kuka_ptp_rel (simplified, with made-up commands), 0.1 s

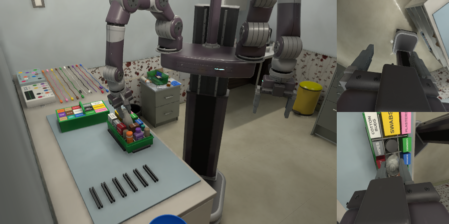R joints 22 39 35 95 -12 26 114, 321 -317 150, -28 1 -96, -79 57 23, 31. L joints 16 10 33 106 0 30 -16, 377 277 299, -1 0 -100, 0 -100 0, 94. Torso joints 871. Base. Camera 1185 134 718, -83 -24 -50, -28 96 2

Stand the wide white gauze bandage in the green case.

R: PTP_REL {A1 -2.22, A2 -1.82, A3 2.68, A4 -0.19, A5 -6.48, A6 -0.76, A7 9.50}
R: GRIP(31.0)
